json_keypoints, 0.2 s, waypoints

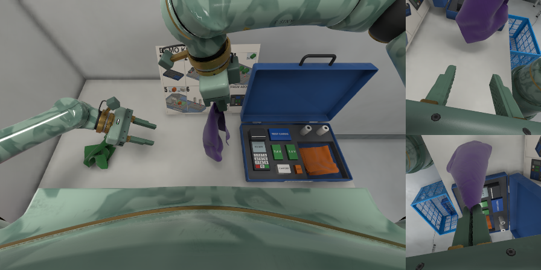R 332 -46 363, 1 -25 -97, 100 0 1, 2. L 341 174 191, 0 -81 -58, -100 0 0, 51. Base. Head 0 63. Camera 96 0 668, 45 0 -89, 0 -100 0
{"right": {"points": [331.8, -15.8, 478.8, 321.4, -46.4, 362.7, 343.4, -46.4, 362.9]}, "left": {"points": [341.0, 271.9, 261.1, 305.8, 174.3, 191.1, 376.7, 174.2, 191.5]}, "base": [0.0, 0.0, 0.000], "head": [-0.001, 1.100]}

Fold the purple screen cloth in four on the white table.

{"right": {"points": [331.7, -16.0, 478.9, 320.1, -46.6, 362.8, 344.4, -46.7, 362.9]}, "left": {"points": [341.1, 272.4, 261.1, 305.9, 174.8, 191.2, 376.8, 174.8, 191.5]}, "base": [0.0, 0.1, 0.000]}
